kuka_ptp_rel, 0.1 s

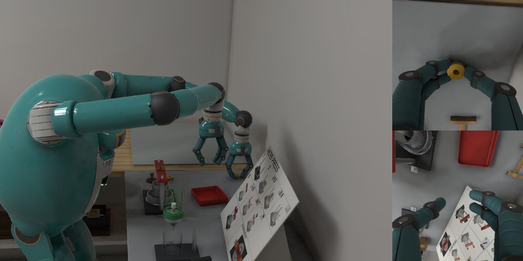R joints 113 29 -83 78 104 -85 37, 480 43 998, 0 0 -100, 82 58 0, 37, tips 0 -27 145, 12 26 146, -12 26 146. L joints 82 59 -82 61 -85 72 34, 576 371 817, -1 1 -100, 97 26 -1, 17, tips 0 17 144, 12 -18 146, -12 -16 145. Torso joints 466. Base. Camera 596 -1598 1655, -10 94 -32, 99 12 5

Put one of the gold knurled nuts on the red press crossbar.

R: GRIP(37.4)
L: PTP_REL {A1 0.82, A2 0.78, A3 0.14, A4 1.38, A5 0.08, A6 0.89, A7 0.81}
L: GRIP(2.5)
